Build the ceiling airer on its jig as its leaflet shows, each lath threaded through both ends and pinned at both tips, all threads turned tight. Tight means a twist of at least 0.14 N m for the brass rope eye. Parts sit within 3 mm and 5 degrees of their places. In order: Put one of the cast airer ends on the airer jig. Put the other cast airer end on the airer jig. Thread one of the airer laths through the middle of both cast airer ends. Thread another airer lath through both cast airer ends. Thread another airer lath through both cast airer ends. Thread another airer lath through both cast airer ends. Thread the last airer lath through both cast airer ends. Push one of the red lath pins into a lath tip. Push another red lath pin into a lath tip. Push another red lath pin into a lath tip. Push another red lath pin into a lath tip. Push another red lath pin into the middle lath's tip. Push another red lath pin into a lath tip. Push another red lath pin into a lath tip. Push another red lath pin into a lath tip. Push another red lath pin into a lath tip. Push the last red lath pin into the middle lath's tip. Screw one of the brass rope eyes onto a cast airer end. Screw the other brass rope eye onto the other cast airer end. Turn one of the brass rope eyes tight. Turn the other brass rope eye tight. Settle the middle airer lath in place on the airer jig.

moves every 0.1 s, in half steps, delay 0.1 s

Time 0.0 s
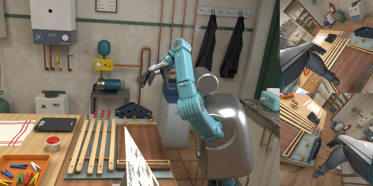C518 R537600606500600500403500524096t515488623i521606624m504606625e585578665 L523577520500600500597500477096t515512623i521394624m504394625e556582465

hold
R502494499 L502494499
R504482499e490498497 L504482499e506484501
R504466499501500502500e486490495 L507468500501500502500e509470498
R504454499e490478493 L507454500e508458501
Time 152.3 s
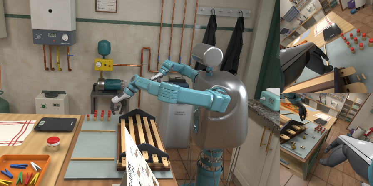C518 R534622651502594466400500492014t515527625i515567626m507543574e599597726 L473635570498599512596498529012t515472624i515435625m506457574e538581508

R509472568526500501500 L444516588506526505500
R506482544517500499500 L451514575504522505500
R504490525510500500500 L460510560504518505500
R501496512506500501500 L472506539502512503500
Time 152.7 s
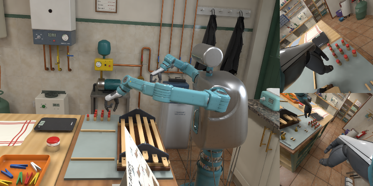C518 R536617664501598481400500492014t515527625i515567626m507543574e605595727 L463638588499599515599499513012t515472624i515435625m506457574e534586524

L484504522502506503500
hold
hold
L499500498500500500500
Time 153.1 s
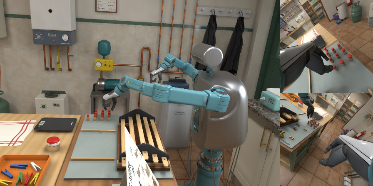C518 R536617665501599483400500492014t515527625i515567626m507543574e605594728 L460639592498599517600500509012t515472624i515435625m506457574e533589530

hold
hold
L500518500502502499500
L500538500
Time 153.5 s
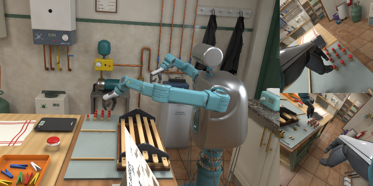C518 R536617665501599483400500492014t515527625i515567626m507543574e605594728 L460639592498599517600500508012t515472624i515435625m506457574e533589530

L500548500
L500544500
L500536500
L500524500
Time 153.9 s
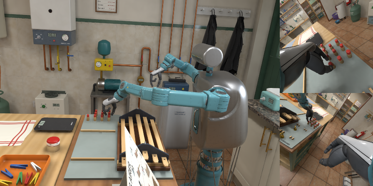C518 R536617665501599483400500492014t515527625i515567626m507543574e605595728 L460649592499599517600500508012t515472624i515435625m506457574e533593530

L500512500
hold
hold
Lt500495500i500503500
hold
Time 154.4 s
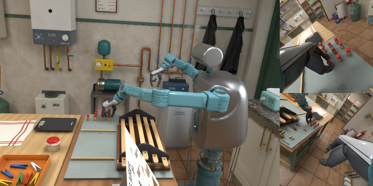C518 R536617665501599483400500492014t515527625i515567626m507543574e605594728 L460651592499599517600500508012t515472624i515435625m506457574e533595530

Li500504500
Lt500497499
Lt501487496i502513496m500500498
Lt500499500i500501500m499500500
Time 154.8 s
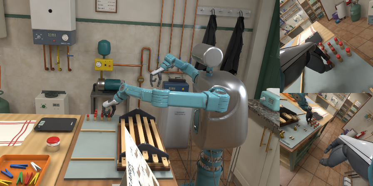C518 R536617665501599483400500492014t515527625i515567626m507543574e605594728 L460651592499599517600500508004t516467624i515439625m506457574e533595530

Lt500492498i501508498m500500499
Lt501484494i503516494m500500497
L500488500t502481493i504519493e502488499
L500468500t502483494i503516494m500500497e502476499
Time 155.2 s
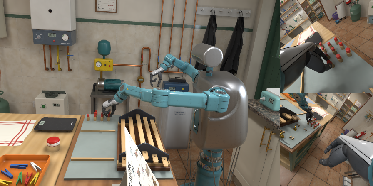C518 R536617665501599483400500492014t515527625i515567626m507543574e605594728 L460651592499599517600500508001t516465623i516441625m506457572e533595530

L501448492t501486496i501515495m500500497
L506438475t502488496i500512495m500500497
L513442447t502490497i501510496m500500497
L520456417t501493498i501507498m500500497
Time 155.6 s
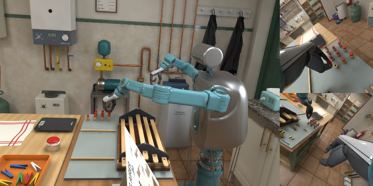C518 R536617665501598483400500492014t515527625i515567626m507543574e605595728 L460640588499599517600500508001t516465624i516441625m506456568e533589527

L525470398t501495499i501505499m500500497e525476398
L528474391t500496499m500500497e532480397
L528474391t500496499i500504499m500499498e541488398
L528476391t500497499i500503499m500499500e546494405
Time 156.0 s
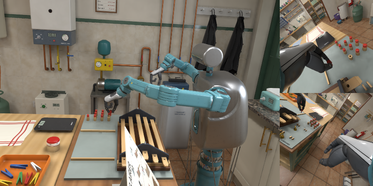C518 R536617665501598483400500492014t515527625i515567626m507543574e605594728 L466633567498598517600500508002t516465624i516440625m507456564e538584507

L526476392t500499499i500502499m500500502e551496411
L526474392t500499500i500501500m500500503e555496418
L526476392t500499500m500500504e557500424
Re500496500 L526474392t501495499i501504499m500500503e558502431
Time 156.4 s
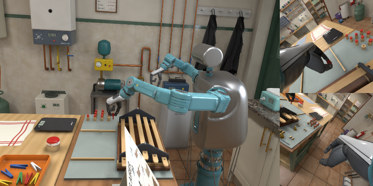C518 R536617665501598483400500492014t515527625i515567626m507543574e605595728 L471628545498598517600500508004t516466624i515439625m507456566e548584489

L528476391i501506498m499500500e560506437
L528474391i501505499m500500498e562504443
L528474391t500497499i500503499m500500499e558508451
R500500500 L526474392500500500500m500500501e559508455
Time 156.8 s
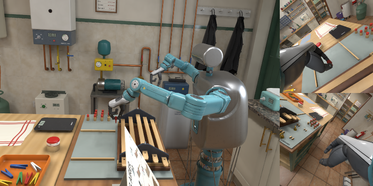C518 R536617665501598483400500492014t515527625i515567626m507543574e606594728 L477622521499598517600500508003t516466624i516440625m506456567e561584475

L526476392t500498500i500502500e555508460
L526476392t500499500i500501500m500500502e551508468
L526476392t500498500m500500502
L526476392m500500502
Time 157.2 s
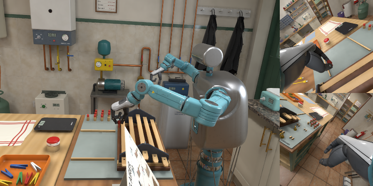C518 R536617665501598483400500492014t515527625i515567626m507543574e606594728 L483617499499598518600500508003t516466624i516440626m506456568e573586466

L526486392t500499499m500500502
L526504392t500499500
L524534403m500500502
L519566423t500499500i500501500
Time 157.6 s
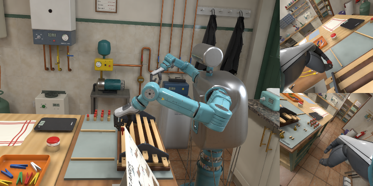C518 R536617665501598483400500492014t515527625i515567626m507543574e606594728 L489616476499598518600500508004t516467624i516440626m506456570e582589462

L513582447
L507580472m500500501
L503564490
L500542497
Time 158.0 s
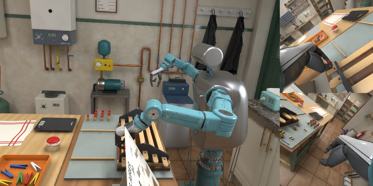C518 R536617665501599483400500492014t515527625i515567626m507543574e606594728 L491632467499598518600500507004t516466624i515439626m506456572e587594460

L500520500
hold
hold
L500500500
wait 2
L502508496
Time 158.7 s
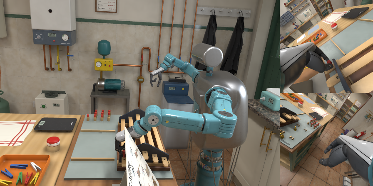C518 R536617665501599483400500492014t515527625i515567626m507543574e606594728 L491636467499598517600500508004t516466624i515439626m506456572e588595460

L502518493
L504526495m500500501
L502528499
L500524500
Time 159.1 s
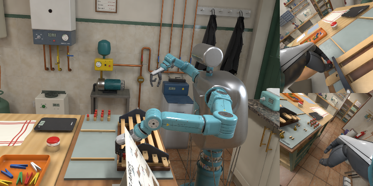C518 R536617665501599483400500492014t515527625i515567626m507543574e606594728 L492640466499598517600500508004t516466624i515439626m506456573e588595460

L498516501
L500508500
hold
hold
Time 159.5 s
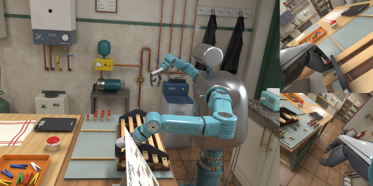C518 R536617665501599483400500492014t515527625i515567626m507543574e606594728 L492643466499598517600500508004t516466624i515439626m506456573e588596460

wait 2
Lt500499500
Lt500501500i500501500
Li500499500
Lt500502500i500498500
Lt500503500i500497500
Lt500503500i499496500
Lt500504500i500496500
Lm500500501
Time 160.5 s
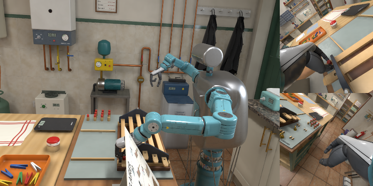C518 R536617665501599483400500492014t515527625i515567626m507543574e606594728 L492643466499598517600500508009t515470625i515436626m506456573e588596460

hold
hold
L500490500
L500470500
L500442503
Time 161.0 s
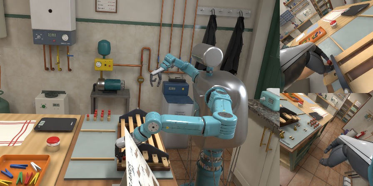C518 R536617665501599483400500492014t515527625i515567626m507543574e606594728 L492642466499598517600500508012t515472625i516434626m506456574e588596460

L498414507
L494396512
Re498500501 L491394522e474468509
L488400540
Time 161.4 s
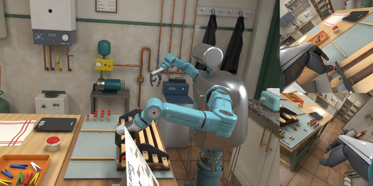C518 R536617665501599483400500492014t515527625i515567626m507543574e606594728 L491626467499598517600500508012t515472625i516434626m506456574e587593460

L481408557
L476430574
L469452589
L467474598e455474527
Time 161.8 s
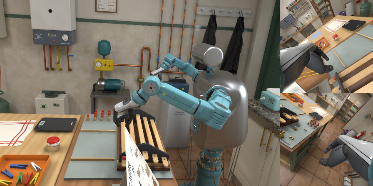C518 R536617665501599483400500492014t515527625i515567626m507543574e606594727 L488607478499598517600500508012t515472625i516434626m506456574e579586464

L465494602e458478527
L464512605e456486528
L466524604e457488530
L466532601
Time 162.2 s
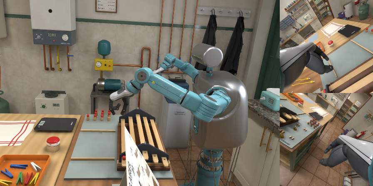C518 R536617665501599483400500493014t515527625i515567626m507543574e605594728 L480605499499599517600500508012t515472625i516434626m506456574e569582469

L465536599
L465538599
L468538600
L468538600e450498550
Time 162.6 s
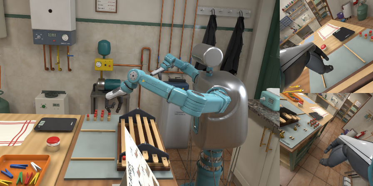C518 R536617665501599483400500493014t515527625i515567626m507543574e605594728 L473612520499599517600500508012t515472625i516434626m506456574e559581477

L467538598e449496559
L465536599e452502562
L468536600e451502570
L468538600
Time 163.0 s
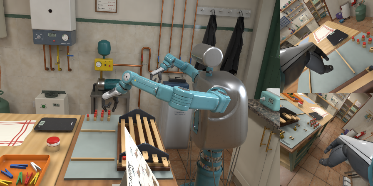C518 R536617665501599483400500493014t515527625i515567626m507543574e605594727 L466620542499598517600500508012t515472625i516434626m506456574e548580490

L467536598
L467538598
L465536599
L466536601
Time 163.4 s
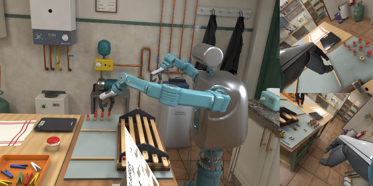C518 R536617665501599483400500493014t515527625i515567626m507543574e605594728 L459628562499598517600499508012t515472625i516434626m506456574e538583507

L468536600
L471534590e484520605
L474528575
L480518556
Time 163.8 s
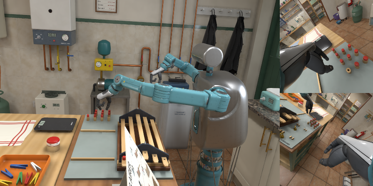C518 R536617665501599483400500493014t515527625i515567626m507543574e605594728 L452635583500598517600499507012t515472625i516434626m506456574e533588529

L488512534
L494506515
L496502505
hold
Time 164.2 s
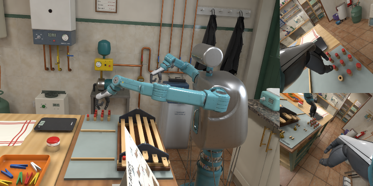C518 R536617665501599483400500492014t515527625i515567626m507543574e605594728 L449638591499598517600500507012t515472625i516434626m506456574e533591541

hold
hold
hold
hold
L499520498
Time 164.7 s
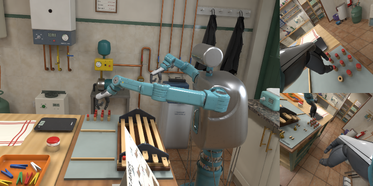C518 R536617665501599483400500492014t515527625i515567626m507543574e605594728 L449638591499598517600500508012t515472625i516434626m506456574e533591541

L499542498
L500554497
L502550499
L500538500
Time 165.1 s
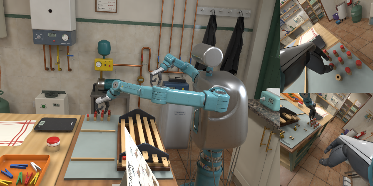C518 R536617665501599483400500492014t515527625i515567626m507543574e605594728 L449647591499598517600500508012t515472625i516434626m506456574e533595541

L500526500
hold
L500504500
hold
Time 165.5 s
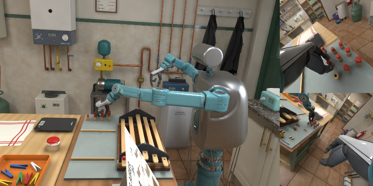C518 R536617665501599483400500492014t515527625i515567626m507543574e605594728 L449651591499598517600500508012t515472625i516434626m506456574e533598541

Lt500498500i500502500
Lt500489497i501511497m500500499
Lt500497500i500504500m500501500
Lt501493498i501508498
Lt502483494i503517493m500500497
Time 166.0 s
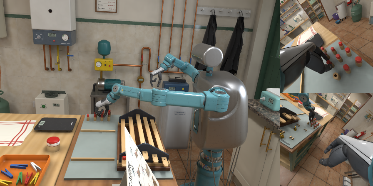C518 R536617665501599483400500492014t515527625i515567626m507543574e605594728 L449651591499598517600500508005t515468624i516439625m507457574e533598541

Lt503473489i505526488m500500497
L500488500t502477491i504522490m500500497
L500470500m500500497
L503450490t502480492i504519492m500500497
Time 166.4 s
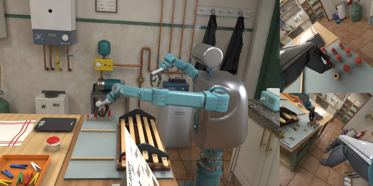C518 R536617665501599483400500492014t515527625i515567626m507543574e605594728 L449649591499598517600500508001t516465623i516442624m507457571e533598541

L509436478t502482493i503517493m500500497e499456463
L518440454t501485495i502515495m500500497
L533454427t502488496i500513495m500500497
L541468408t502489497i502511496m500500497
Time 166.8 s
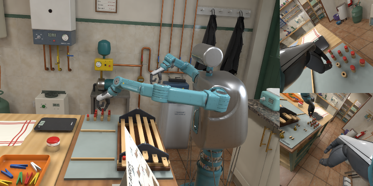C518 R536617665501598483400500492014t515527625i515567626m507543574e605594728 L451638585498598517600500508001t515465623i516441625m507456567e533590533

L543472402t502492498i502509497m500500497
L544474399t501493498i500507498e532478390
L544474399t501494498i500506498m500499498e540480397
L545474400i500505498e544482406
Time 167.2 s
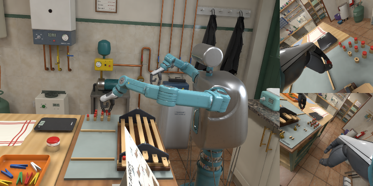C518 R536617665501598483400500492014t515527625i515567626m507543574e605594728 L461632564498598517600501508002t515466624i516441625m507456564e538585508

L543474402
L542474400i501506498
L542474400t502490497i502510497
L542472400t502487496i502513496
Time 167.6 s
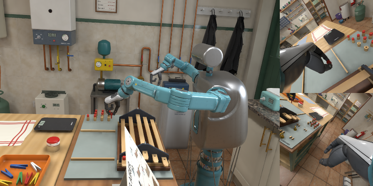C518 R536617665501598483400500492014t515527625i515567626m507543574e605594728 L470626543498598518600501508003t515466623i516441625m507455563e548582489

L543474402i502513495
L543474402t501487496e566500437
L543474402t501488497i502512496
L543474402t501489497i502510497
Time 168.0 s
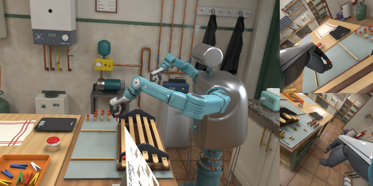C518 R536617665501598483400500492014t515527625i515567626m507543574e605594728 L479620522498598518600501508002t516466623i516442624m507455563e562583475

L543472402
L542474400t501491497i501509497
L540472401t501494498i501507498
L542474403t500496499i500505499
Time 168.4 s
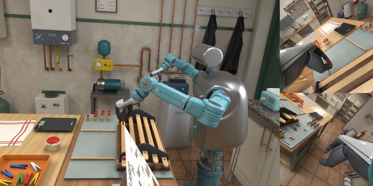C518 R536617665501598483400500492014t515527625i515567626m507543574e605595728 L488615502498598518600500508002t515465624i516441625m507455563e575586465

L543478402t500497499i500504499m500500501
L543488402i500503499m500500502
L542506403t500498500i500502499m500500503
L537536414t500499500m500500503
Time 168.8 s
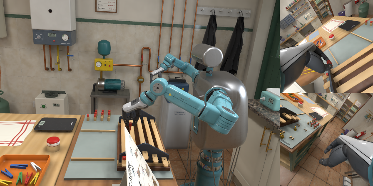C518 R536617665501598483400500492014t515527625i515567626m507543574e605595728 L497611481498598518600500508003t515466624i516440625m507456564e587590460

L529568433t500498499m500501503
L519582455500498500500t501497499i501503499
L509578478t501496499i501504499
L504560492t501493498i501507498m500499499
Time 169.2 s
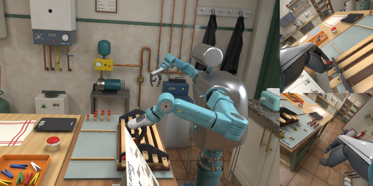C518 R536617665501599483400500492014t515527625i515567626m507543574e605595728 L503625468498598518600500508003t515467624i516440625m507457567e597596458

L502538499t501490497i501510497m500499498
L500518500m500500497
Lm500500497
L500502500i501508497m500499498
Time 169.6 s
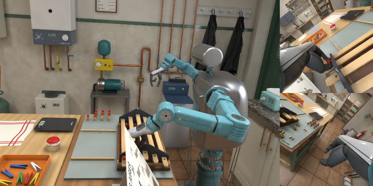C518 R536617665501599483400500492014t515527625i515567626m507543574e605595728 L503632468498598518600500508002t516466624i516441625m507456565e599597457

Lt500492498i501508498
Lt500493498i501507498
hold
Lt501495498i501505498
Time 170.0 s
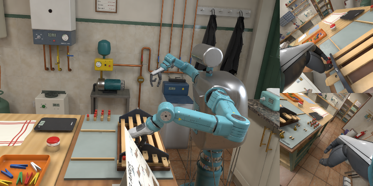C518 R536617665501599483400500492014t515527625i515567626m507543574e605595728 L503632468498598518600500508003t515466624i516441625m507455563e599597457

Lt501496499i501504499
Lt500497499i500503499m500501501
L500502500t500494499i500505499m500501502
L500510500t500493498i501507498m500500501
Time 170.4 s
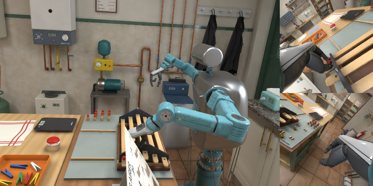C518 R536617665501599483400500492014t515527625i515567626m507543574e605595728 L503632468498598518600500508003t515466624i516441625m507455564e599597457

L500518497m500499499
L500524497t501495499i501506498
L502526499t501497500i501504499m499500500
L500522500t500498500i500503499m499501502
